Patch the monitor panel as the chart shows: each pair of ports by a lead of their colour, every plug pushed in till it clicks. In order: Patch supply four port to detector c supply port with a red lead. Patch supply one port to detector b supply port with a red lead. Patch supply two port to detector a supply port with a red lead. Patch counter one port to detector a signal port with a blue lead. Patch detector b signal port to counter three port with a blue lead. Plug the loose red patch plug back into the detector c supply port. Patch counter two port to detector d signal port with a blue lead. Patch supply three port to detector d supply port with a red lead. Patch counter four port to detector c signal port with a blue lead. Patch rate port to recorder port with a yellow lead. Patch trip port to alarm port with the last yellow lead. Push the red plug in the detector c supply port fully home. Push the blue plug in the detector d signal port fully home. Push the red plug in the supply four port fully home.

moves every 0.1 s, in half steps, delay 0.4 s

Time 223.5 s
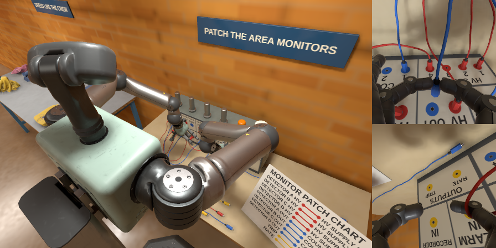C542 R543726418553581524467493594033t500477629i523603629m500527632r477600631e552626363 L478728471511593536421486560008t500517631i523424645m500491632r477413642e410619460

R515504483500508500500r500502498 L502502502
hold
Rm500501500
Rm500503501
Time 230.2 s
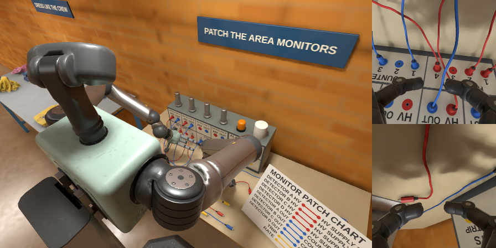C542 R545754409557582510494492599026t500477629i523603629m500521630r477603629e542642366 L474731463537582544419505558027t500523629i523400632m500479630r477398630e390625461

R502546500
R502542498
R500532498
R500520498e492520491
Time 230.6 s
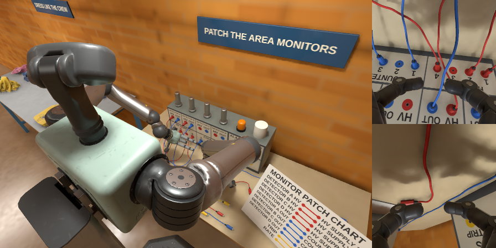C542 R546757409557581510494491599026t500477629i523603629m500521630r477603629e541644366 L474731463537582544419506558027t500523629i523399631m500479630r477397629e390625461

R499516496e496518489
R501508496
Rt500500501
hold
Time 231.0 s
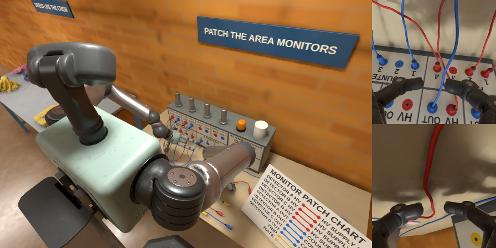C542 R546766409557581510494491599026t500477629i523603629m500521630r477603629e537649365 L474731463537582544419506558027t500523629i523400631m500479630r477397629e390625461

Rt500499502
Rt500501502m500499500
R500506498t500504502m500495500
R500508498
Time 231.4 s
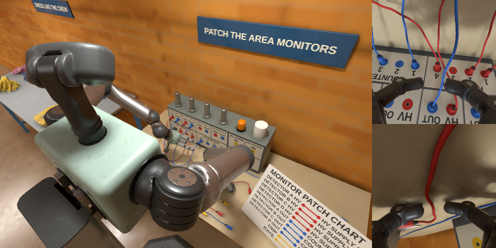C542 R546768409557581510494491599025t500478627i523603629m500521630r477603629e537651364 L474731463537582544419506558027t500523629i523400631m500479630r477397629e390625461

R500508500m500495501
Rm500495500
Rt500503502m500495500
Rm500495500
Rm500495500
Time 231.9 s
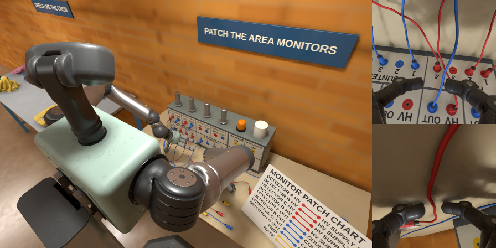C542 R546768409557581510494492599020t500480627i523604628m500517630r477603629e537652364 L474731462537582544419506558027t500523629i523400631m500479630r477397629e390625461

Rt500504501m500495500
Rm500495500
Rt500504501m500495500
Rt500504502m500495500
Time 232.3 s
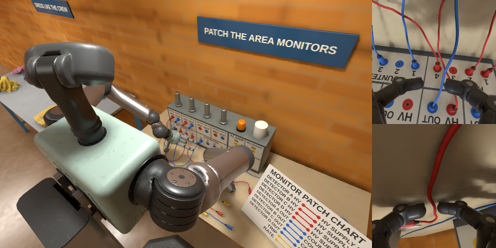C542 R546768409557581510494492599013t500480628i523604628m500511631r477603629e537652364 L474731463537582544419506558027t500523629i523400631m500479630r477397629e390625461

Rt500504502m500495500
Rt500504502m500495500
Rt500505501
R500498502
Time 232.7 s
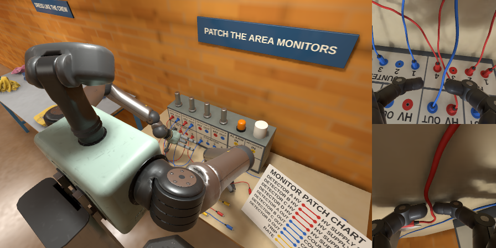C542 R546768409557581510494492599006t500482627i523604628m500506631r477603629e537652364 L474731463537582544419506558027t500523629i523400631m500479630r477397629e390625461

R500486502t500505501
R502472500t500503499m500496497
R500464498t500509495i500496503m500485489r500496503
R497464496t500511493i500494505m500481486r500494505
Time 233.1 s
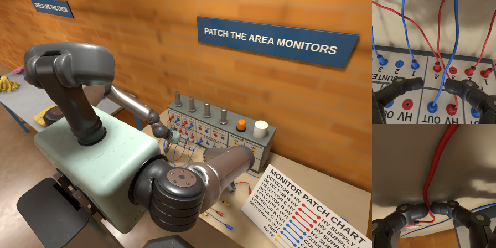C542 R546768409557582510494492599000t500484629i523603628m500502632r477603629e537652364 L474731463537582544419506558027t500523629i523400631m500479630r477397629e390625461

R499468496t500509494i500494505m500484488r500494505
R500480498t500509495i500494505m500485489r500494505
R500492500i500494505r500494505
Ri500493505r500493505
